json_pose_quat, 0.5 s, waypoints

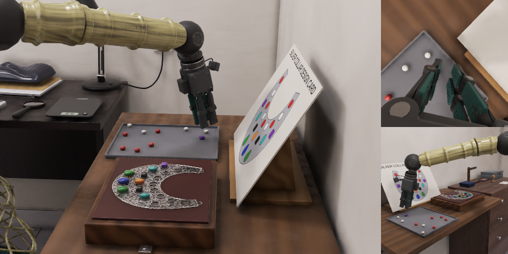R 864 10 912, 19 16 -97, 63 -78 0, 21. Base. Camera 1123 -1291 1380, -21 91 -35, 97 23 1
{"arm": {"position": [0.864, 0.010, 0.912], "rotation": [0.042, -0.935, -0.332, -0.116], "gripper": 0.021}, "base": [0.000, 0.000, 0.000]}

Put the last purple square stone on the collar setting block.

{"arm": {"position": [0.865, 0.029, 0.886], "rotation": [0.041, -0.942, -0.312, -0.122]}}
